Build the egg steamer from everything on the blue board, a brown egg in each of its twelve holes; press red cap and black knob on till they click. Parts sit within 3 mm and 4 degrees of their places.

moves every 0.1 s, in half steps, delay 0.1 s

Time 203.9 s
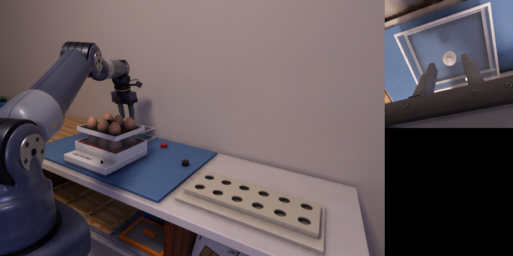C517 R427578528508599515588500452046e420509436

R499520497
R499532497
R501538498503498499500
R501532498
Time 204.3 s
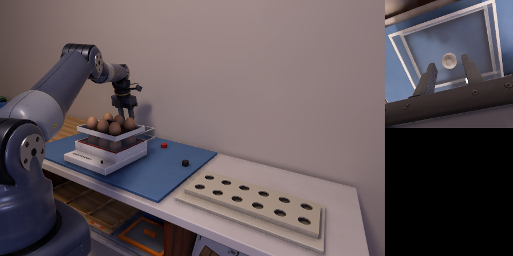C517 R427583528508599515588500452046e420511436

R500518496500500500500
R500508496
hold
R501498498
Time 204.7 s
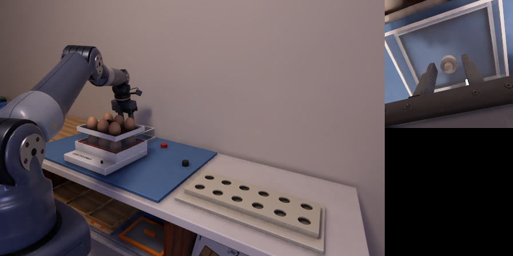C517 R427588528508598515588500452046e420512437

R501496498500500500473
hold
hold
hold
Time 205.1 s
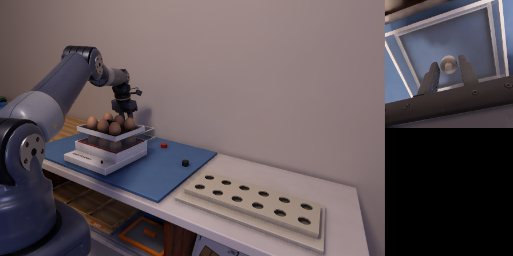C517 R427587529509598515588500452028e420512437

hold
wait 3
R499486497
R499468497
R501438498
